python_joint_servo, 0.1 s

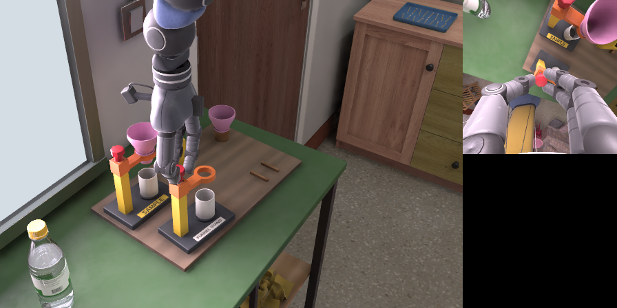R joints -35 134 31 120 -60 22 -104, 647 -381 193, 0 0 -100, -25 -97 0, 12, tips 0 -19 176, 15 16 178, -15 16 178. Torso joints 607. Base. Camera 552 358 804, 0 -79 -62, -100 -1 2
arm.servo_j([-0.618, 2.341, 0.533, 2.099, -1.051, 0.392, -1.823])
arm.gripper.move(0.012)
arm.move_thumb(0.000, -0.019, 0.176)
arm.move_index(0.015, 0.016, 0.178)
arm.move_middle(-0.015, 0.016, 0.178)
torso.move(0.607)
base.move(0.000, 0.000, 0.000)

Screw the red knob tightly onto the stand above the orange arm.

arm.servo_j([-0.640, 2.321, 0.565, 2.094, -1.077, 0.379, -1.406])
arm.gripper.move(0.000)
arm.move_thumb(0.000, -0.001, 0.168)
arm.move_index(0.015, 0.002, 0.172)
arm.move_middle(-0.015, 0.002, 0.172)
torso.move(0.609)
